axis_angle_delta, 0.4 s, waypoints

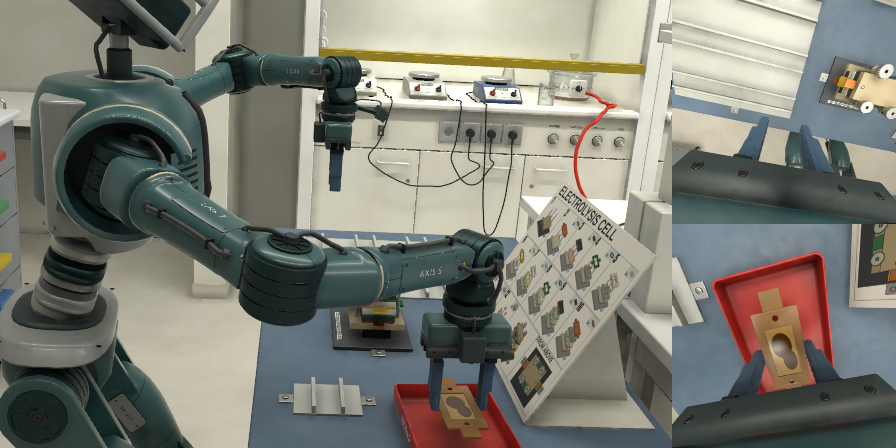R 496 -333 60, 0 1 -100, 100 -6 0, 55. L 410 237 221, 0 -1 -100, -12 -99 1, 43. Base. Camera 128 -1343 619, 17 94 -29, 99 -16 5

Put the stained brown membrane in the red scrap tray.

right position: 0.1 -0.4 -2.9; rotation: -0.98 -0.19 0.00 0.3; gripper: 4.5
left position: 0.0 0.0 0.0
base: 0.0 0.0 0.0
